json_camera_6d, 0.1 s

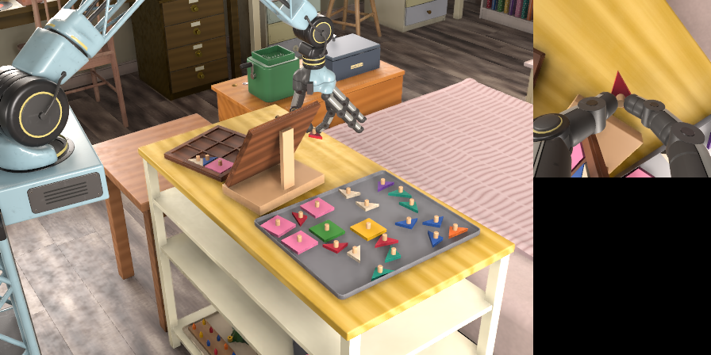R 133 -145 1950, 5 85 52, 97 8 -23, 6, tips 0 -17 177, 30 126 156, 0 12 180, -30 126 156. Base. Camera 983, -4 -86 -51
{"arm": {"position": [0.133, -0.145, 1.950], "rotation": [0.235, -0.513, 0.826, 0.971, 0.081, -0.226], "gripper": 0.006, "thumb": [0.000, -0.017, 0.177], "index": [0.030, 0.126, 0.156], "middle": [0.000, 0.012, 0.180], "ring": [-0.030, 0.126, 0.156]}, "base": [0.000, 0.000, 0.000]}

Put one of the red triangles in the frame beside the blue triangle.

{"arm": {"position": [0.079, -0.156, 1.967], "rotation": [0.081, -0.514, 0.854, 0.996, 0.005, -0.092], "gripper": 0.000, "thumb": [0.000, -0.010, 0.174], "index": [0.030, 0.128, 0.154], "middle": [0.000, 0.000, 0.175], "ring": [-0.030, 0.128, 0.153]}, "base": [0.000, 0.000, 0.000]}
